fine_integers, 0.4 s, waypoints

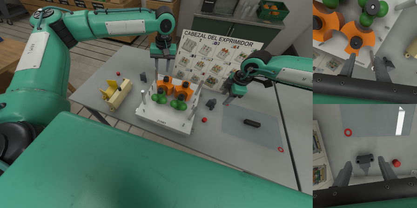R 551 -210 925, -1 0 -100, -100 -9 1, 59. L 565 140 1009, 0 0 -100, -21 98 0, 41. Base. Camera 122 22 1383, 51 17 -84, 32 -95 0
55067,-20994,92511,23092,-21196,-44,5910,56459,13973,100938,3377,-31189,33,4115,0,0,0

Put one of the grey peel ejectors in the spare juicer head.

55219,-18204,91023,23132,-21256,-12,5910,58537,18096,100663,11730,-29114,81,4455,11,-3,0
